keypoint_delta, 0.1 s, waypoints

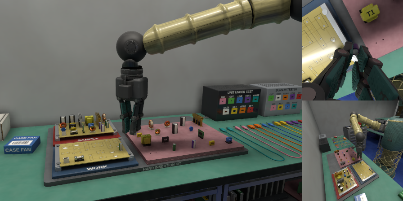R -51 246 700, 1 100 0, 91 0 -42, 11. Camera 359, 1 23 97, 100 -3 0

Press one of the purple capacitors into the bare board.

R453501477509500495489501505
